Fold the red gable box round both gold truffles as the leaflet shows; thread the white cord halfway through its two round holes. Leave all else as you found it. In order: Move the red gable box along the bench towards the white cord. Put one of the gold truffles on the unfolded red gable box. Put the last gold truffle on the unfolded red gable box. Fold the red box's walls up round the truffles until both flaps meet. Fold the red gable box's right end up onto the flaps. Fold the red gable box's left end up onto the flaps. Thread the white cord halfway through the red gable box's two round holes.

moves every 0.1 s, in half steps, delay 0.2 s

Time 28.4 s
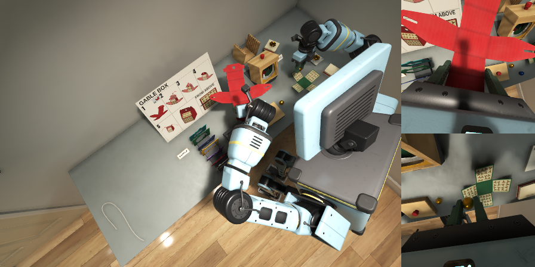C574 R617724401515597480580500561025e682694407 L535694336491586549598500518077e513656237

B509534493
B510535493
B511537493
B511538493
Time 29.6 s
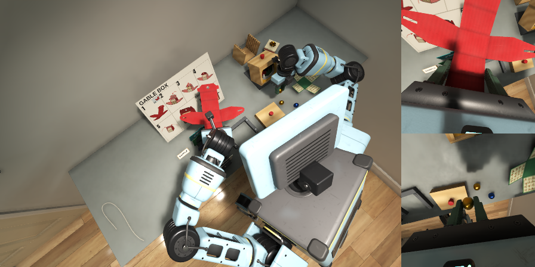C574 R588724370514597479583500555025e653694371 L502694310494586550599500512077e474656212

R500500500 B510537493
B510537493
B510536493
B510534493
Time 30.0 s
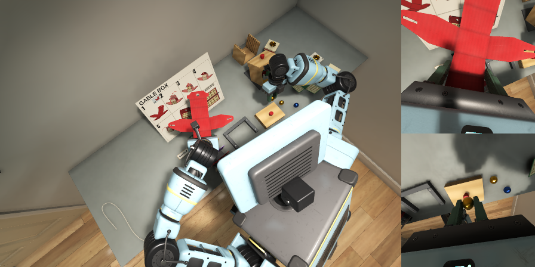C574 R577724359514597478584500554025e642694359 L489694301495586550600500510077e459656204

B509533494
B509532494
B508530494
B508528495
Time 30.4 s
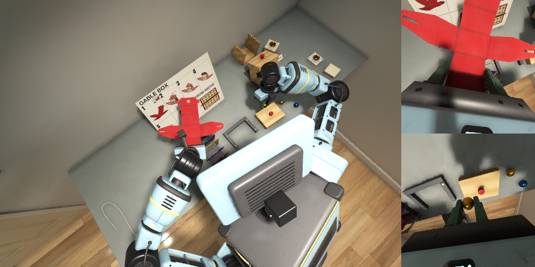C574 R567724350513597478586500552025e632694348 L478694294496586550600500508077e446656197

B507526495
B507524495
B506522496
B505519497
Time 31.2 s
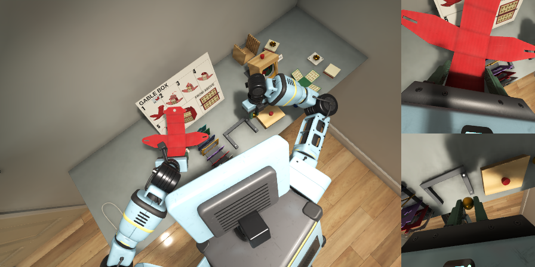C574 R553724337513597478587500549025e617694334 L463694283497586550600500505077e428656188

B502507498
hold
B500501500
hold
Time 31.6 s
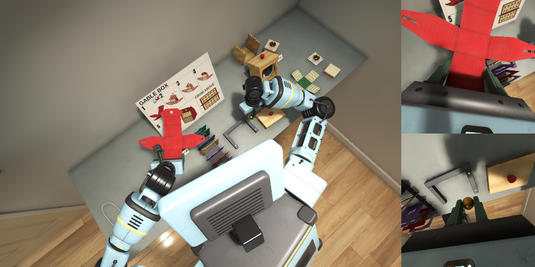C574 R550724335512597478587500549025e614694331 L459694281498586550600500504077e424656186

hold
hold
hold
L493512490500502500500
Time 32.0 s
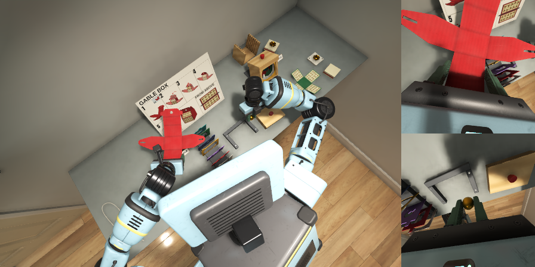C574 R550724334512597478587500549025e614694330 L459694281498586550600500504077e424656186

R499498498 L483528480500504500500
R490486494503498501500e493490504 L465550464500508500500e489516483
R481470490503494501500e483478507 L454566452500512500500e465548442
R471458484504490503500e474468511 L453564450502512499500e465558437
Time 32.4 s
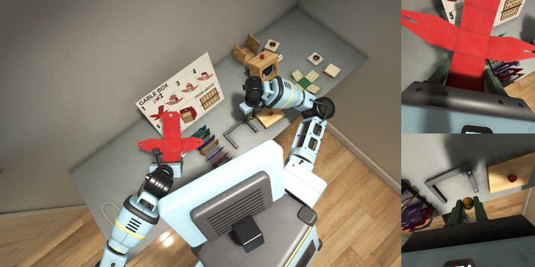C574 R549723334512597478587500549025e614694330 L457698278499586550600500502077e422658184

R465450480504490503500e467464511 L459558456499508498500
R464444478506488503500e464454510 L464550462500508500500
R454444472507486505500e452454512 L461560455500510500500
R434440460506482506500 L450574445499512498500
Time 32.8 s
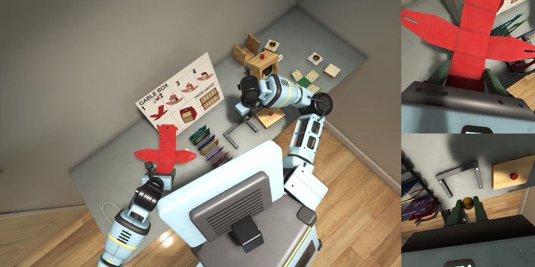C574 R543714330512598482584500555025e609687333 L447712268503586550600500494077e415668171

R417450451506480506500 L443582440499514498500
R411468447506482508500 L442582438500514500500
R405484444507482510500 L446582440498512501500
R400494440506480511500e408468501 L447580442498512501500e507540435
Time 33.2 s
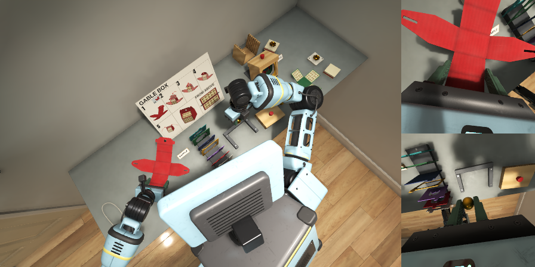C574 R527702322509599488575501566025e595678336 L435728257508586550599499485077e412679156

R398500439505480509500e405470496 L456570455500510500500e505530450
R398502439505482509500e401474489 L472558469500506500500e505526470
R398502439506482511500 L487548484e502522487
R398500441506480511500 L495536496e500512496
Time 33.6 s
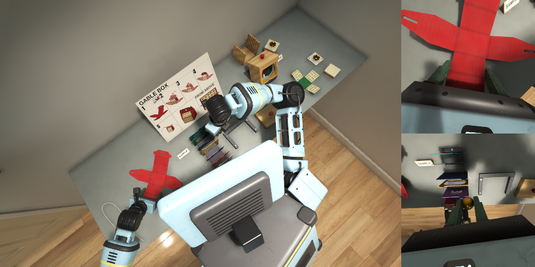C574 R505701309504600494565502576025e574671337 L425744246512586549597499477077e412689143

R396500440506480511500 L498520501
R395502438506480511500 L500506500500502500523
R395500438506480511500
R398500439505482509500e411484447
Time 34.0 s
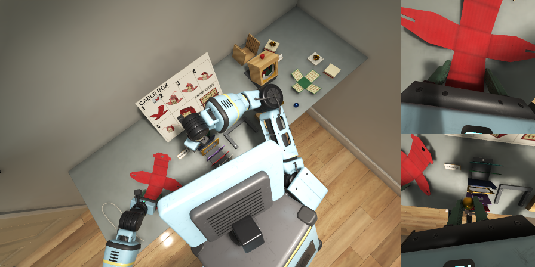C574 R482701295498600499553502585025e552666331 L424751245512587548597500476077e412692141

R398500439506482511500 L500486500
R396500440506480511500 L500468496
R398506441506480511500 L496444488
R404516442504480512500 L492424484
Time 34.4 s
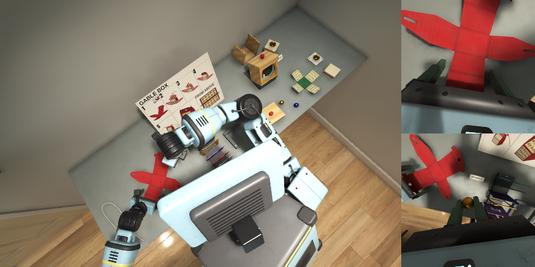C574 R462701284492600502542502591025e531664320 L424750245513587548597500475100e413692141

R415534450504482512500e445516448 L492430484
R427554460504482512500e456526460 L493454488
R437576466504480512500e462538470 L494478494
R445594473501480511500e471548484 L497492499
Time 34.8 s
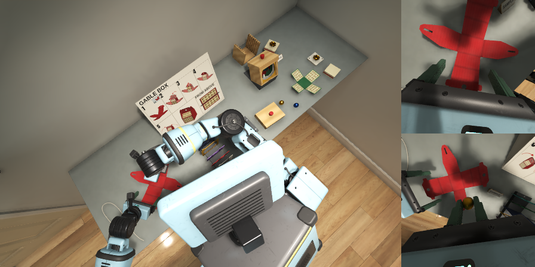C574 R439706270483599504526500597025e515666306 L422735241512587548597500475100e414688137

R450600474501482511500
R456600476501482511500
R466580482500486509500
R477554492501490506500
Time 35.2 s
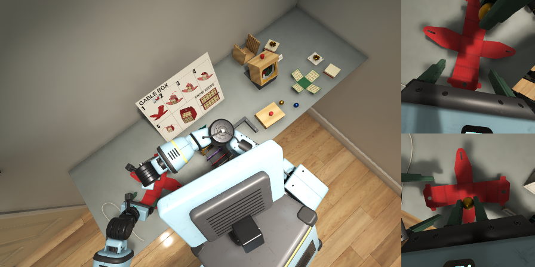C574 R427727263476597503511500599025e507676301 L422733241513587548597500475100e414687137

R489526497
hold
hold
hold
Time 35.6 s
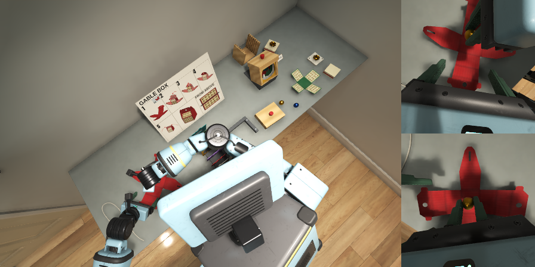C574 R423737261472596502505500600025e505684299 L422733241513587548597500475100e414687137

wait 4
R497516504
R496536505498502501500
R496554505
R496560505500502500500e497526499
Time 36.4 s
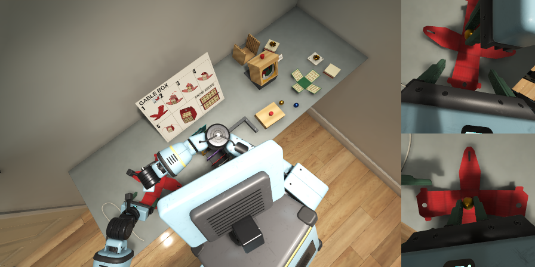C574 R423738261472596502505500600025e505684299 L422733241513587548597500475100e414687137

R496552502
R498538501500502500500
R498520501
R500506500500500500513
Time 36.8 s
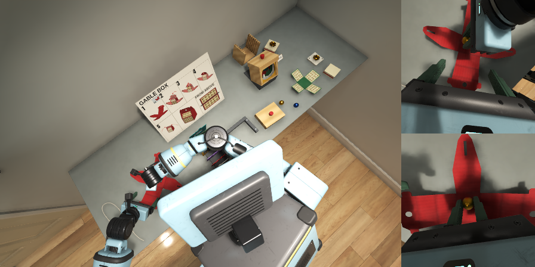C574 R422750262472596502506500600025e504690299 L422733241513587548597500475100e414687137

hold
R500502500
hold
R500496500
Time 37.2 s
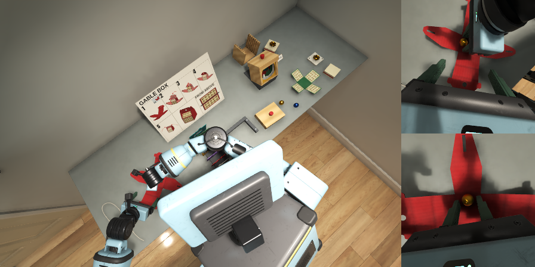C574 R422752262472596502507500600038e504692299 L422733241513587548597500475100e414687137

R500482500
R501464502
R510438506500500500503
R523416513500500500505e518450522
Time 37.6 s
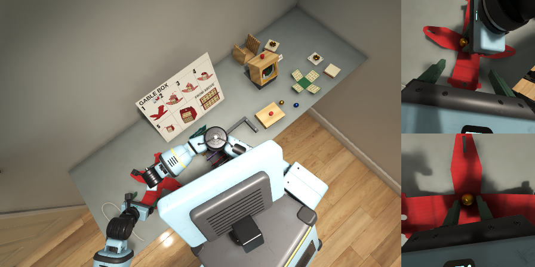C574 R422751262472596502507500600038e504691299 L422733241513587548597500475100e414687137

R540412524e530442536
R557416535500500500503
R571428544
R579436547501500497500
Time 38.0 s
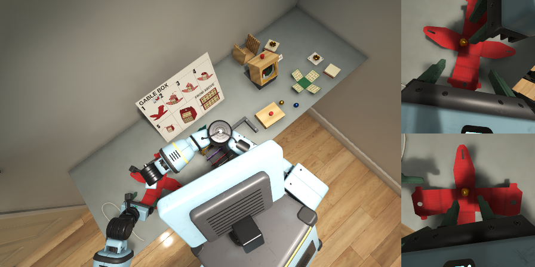C574 R427734265472596502507500600043e508682304 L422733241513587548597500475100e414687137

R585448550
R588462555e577478561
R592478558499502498500e584486560
R597490560e589496557
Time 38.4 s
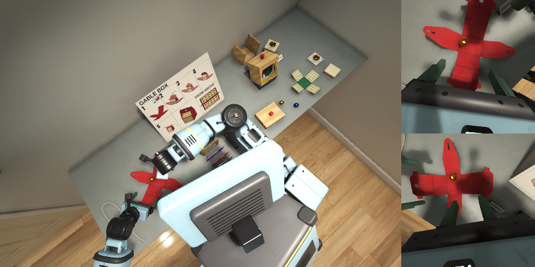C574 R441721274472596502507500600046e522674317 L422733241513587548597500475100e414687137

R600498560501500497500e597504555
R601502562500500496500e600510549
R600502560e607514543
R600502560e608514533
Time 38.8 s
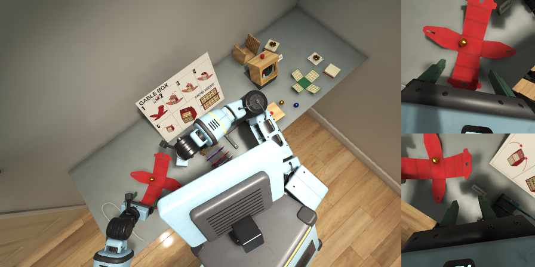C574 R465717288473596502508500600046e542673330 L422733241513587548597500475100e414687137

R601502562501500497500
R599502563
R599502563
R599502559501502497500
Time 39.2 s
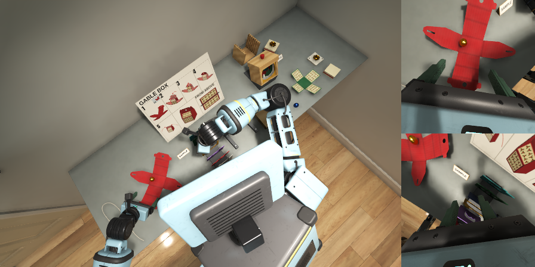C574 R487717300474596502508500600046e566676337 L422733241513587548597500475100e414687137

R600500560e615520487
R598500561e619522478
R600500560498500496500e611528471
R599500559e605528463
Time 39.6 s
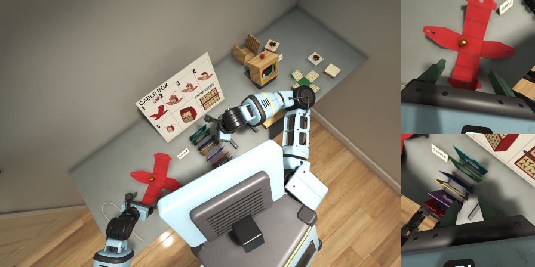C574 R509717314475597503509500600046e593682337 L422733241513587548597500475100e414687137

R597502560
R598500561501502497500
R599500559
R599500559
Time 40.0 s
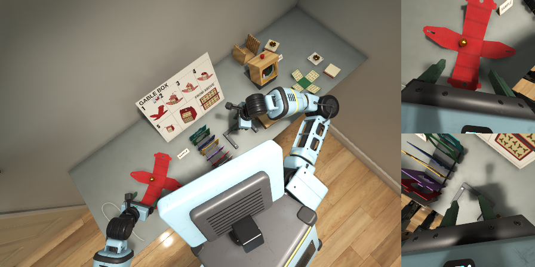C574 R531717327475597502509500600046e617688329 L422733241513587548597500475100e414687137

R598500561501500497500
R596500562
R597502560e541522458 Le498500501
R597504560e531520461
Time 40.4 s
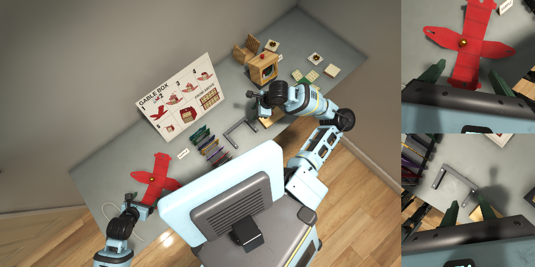C574 R553717340477597502509500600046e633694317 L422733241513587548597500475100e414687137

R594512559499502498500e525518466
R591524556
R587538553501500497500
R583550551
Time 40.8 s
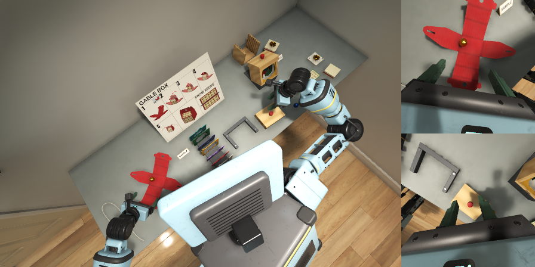C574 R575718352477597502510501600046e641698308 L422733241513587548597500475100e414687137

R578558549e515510476
R572560546e509512484
R550546535
R531530520501502497500
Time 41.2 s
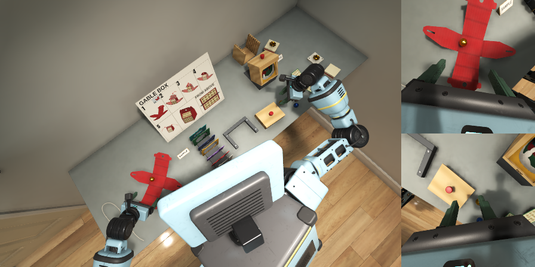C574 R594729363478598502510501600046e646700302 L422733241513587548597500475100e414687137

R514514509
hold
hold
R500500500
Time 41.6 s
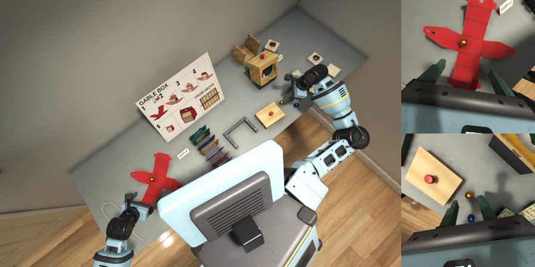C574 R602736368479598502510500599046e646701300 L422733241513587548597500475100e414686137

hold
R500510500
R498528501
R499548503500500500497
R499560503
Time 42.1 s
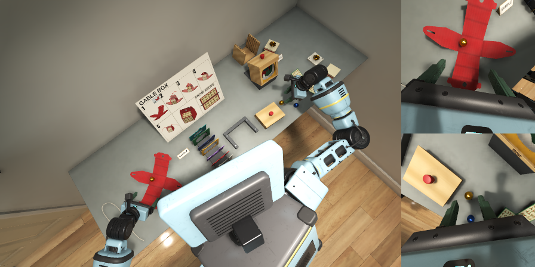C574 R602738368479598502510500599046e647701300 L422733241513587548597500475100e414686137

R498558501500500500497e502512495
R498546501
R498528501501500502497
R500512500
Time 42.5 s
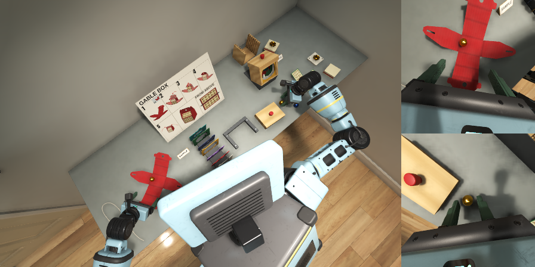C574 R602750369480598502510500599040e647702299 L422733241513587548597500475100e414686137

R500502500500500500497
hold
R500500500500500500497
hold
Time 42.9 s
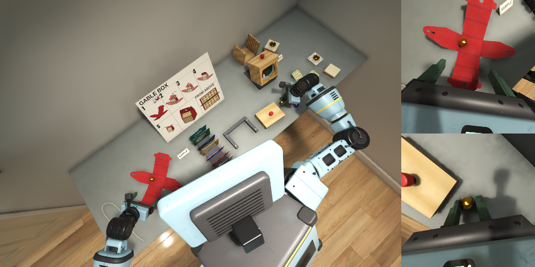C574 R602753369479598502510500599034e647702299 L422733241513587548597500475100e414686137

R500500500500500500497
hold
R500500500500500500497
hold
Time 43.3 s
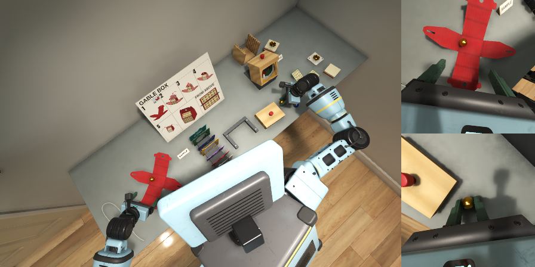C574 R602753369479598502510500599028e647702299 L422733241513587548597500475100e414686137

hold
R500500500500500500497
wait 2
R502490499
R502474499
R497452495
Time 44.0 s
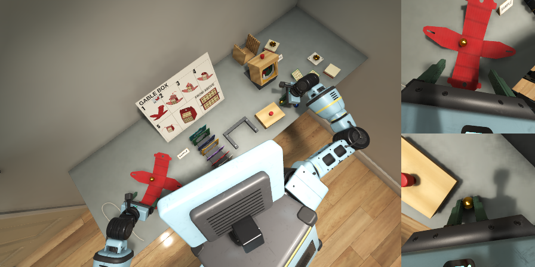C574 R602753369479598502510500599025e647702299 L422733241513587548597500475100e414686137

R488428490
R474414480501500502500e494498510
R456414469499502503500e494502510
R443420460499502503500
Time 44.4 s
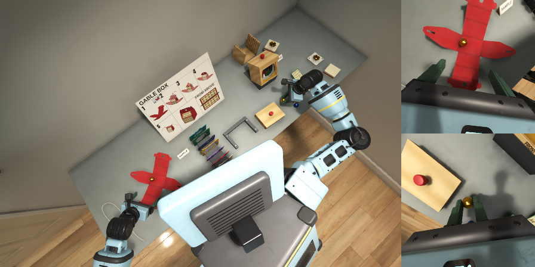C574 R601745368479598502510500599025e647701299 L422733241513587548597500475100e414686137

R431428455500502504500
R425440452500502504500
R420452447500502504500
R415468443500502504500e478494527
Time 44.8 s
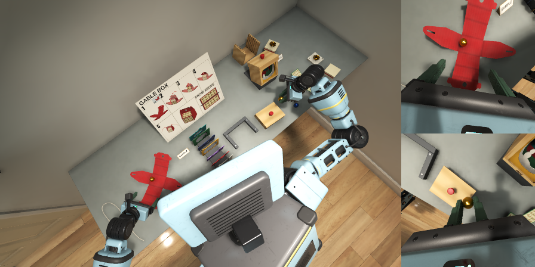C574 R588725360477597503512500599025e645700302 L422733241513587548597500475100e414686137

R410482441500502504500e476494531
R407492440500502504500e476490531
R405498440500502504500e470486534
R404500438498502505500
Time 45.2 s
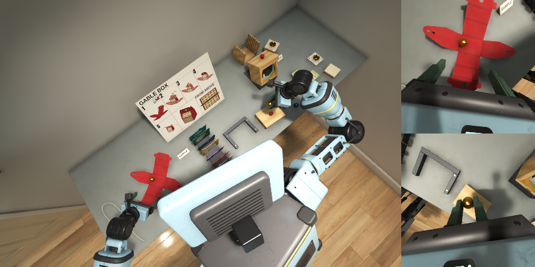C574 R569717348474596504513499599025e641698308 L422733241513587548597500475100e414687137

R404502438499502507500
R405502440501502506500
R405500440500502504500
R405500440500502504500
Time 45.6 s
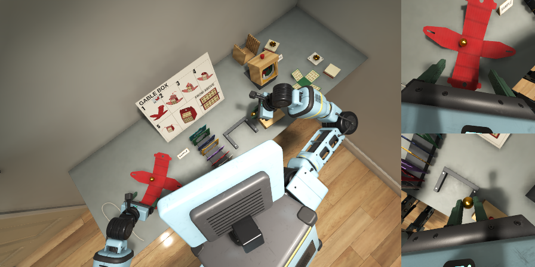C574 R548716335471595505515500599025e633694317 L422733241513587548597500475100e414686137

R404500438501502506500
R404498438501502506500e405468548
R404500438500502504500e399466544
R405500440498504505500e392466535
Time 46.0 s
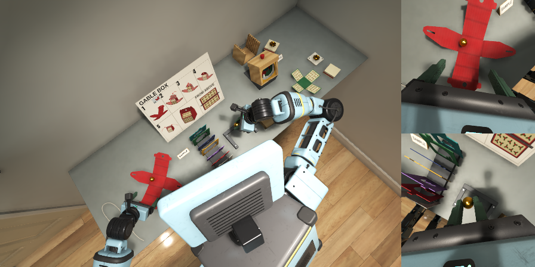C574 R527716321468594506517499599025e617688329 L422733241513587548597500475100e414686137

R405500440499504507500e384468525
R404498438501502506500e378470517
R404498438500502504500e378472508
R404498438500502504500e376476497
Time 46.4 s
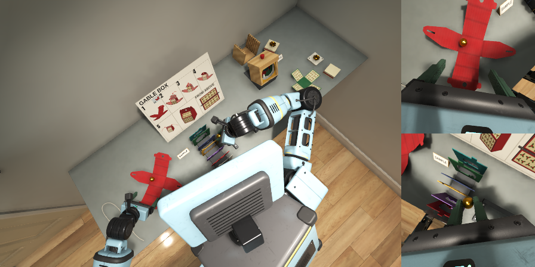C574 R505716308465593507519500598025e592681337 L422733241513587548597500475100e414686137

R404498438501502506500e379474485
R406500439501502506500
R406500437500502504500
R404500438500502504500
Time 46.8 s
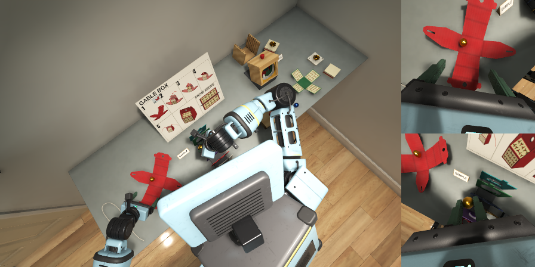C574 R484716294462592509521499598025e565674337 L422733241513587548597500475100e414686137

R405502440501502506500e400492456
R407508440501502506500e409494453
R411520443500502504500e414502448
R415534446500502504500e421512449
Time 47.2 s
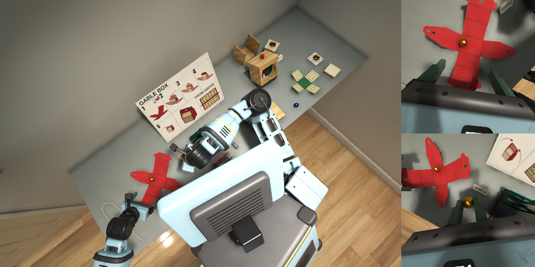C574 R463717281459591510523500597025e540672329 L422733241513587548597500475100e414686137

R419548450501502506500e428522450
R423558453501502506500
R429564456500502504500
R440556464500502504500
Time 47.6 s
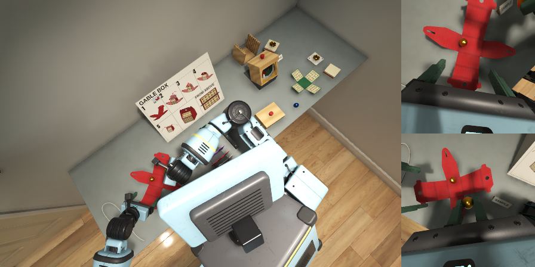C574 R444724269456589511525500597025e522674317 L422733241513587548597500475100e414686137

R460540476
R478522489
hold
R498502501
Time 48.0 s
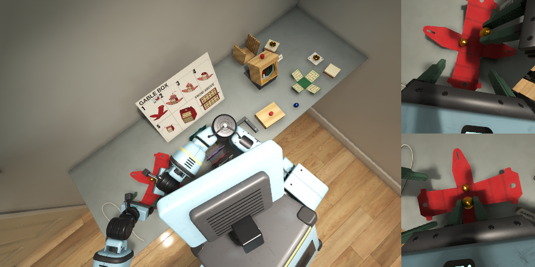C574 R431735261454588512526500597025e511682307 L422733241513587548597500475100e414686137

hold
hold
hold
R500516500499492498500 L500500500499508503500
R500536500498486492500 L501500497498520505500
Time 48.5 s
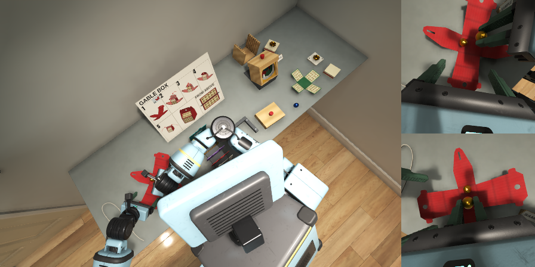C574 R430736260454588512526500597025e510682307 L422733241513587548597500475100e414686137

R500554500498480488500e500528504 L501502497498536508500
R500562500498478488500e499530503 L501502497497550511503
R500554500498484492500e498526501 L503502496496558514500
R500536500498492496500 L502502495497562515500
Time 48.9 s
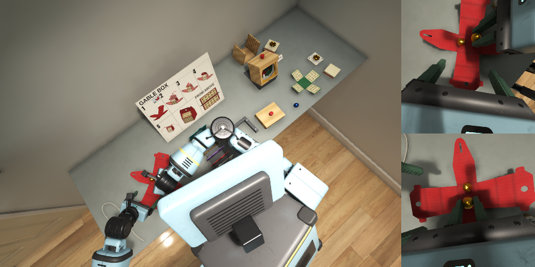C574 R430744260458590507516500599025e510686307 L422733240516588545592503461100e414687138

R500518500 L502502495495562516500
R500506500502500499513 L499502494494562514503e493492533
L499504494494562514500
L499502494497562515500
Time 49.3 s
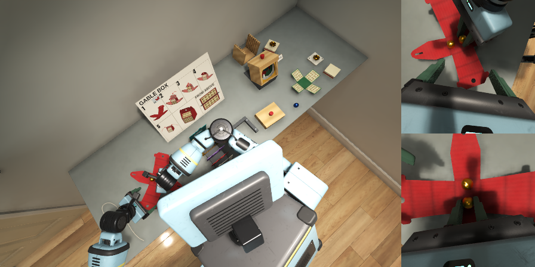C574 R430752260461592503508500600025e510691307 L422733239524591533564510424103e412687144

L497502495497562515500
R500496500 L497502495494562514503e496492531
R500480500 L497502495494560514500
R502462499498500501508 L495502496496554514500
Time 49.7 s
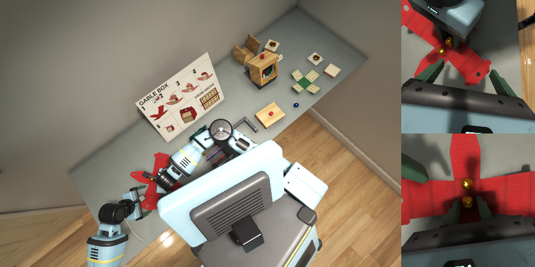C574 R430752260461592504509499600038e509691307 L422734238526595518521512403106e411686151

R518444495499504503500 L497502495498540510500
R536436492501510506532 L496500497499526507500
R564452484504518512500 L500500500499514503500
R582476479503522514518e523466522
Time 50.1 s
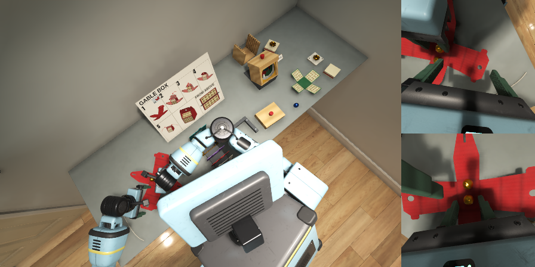C574 R431745260461592504510500600046e511687308 L421734237521598505481510402109e411685156

R570492483502518512500 L500500500e500492500
R549498490502514508500
R524500494500508504500
R508502498
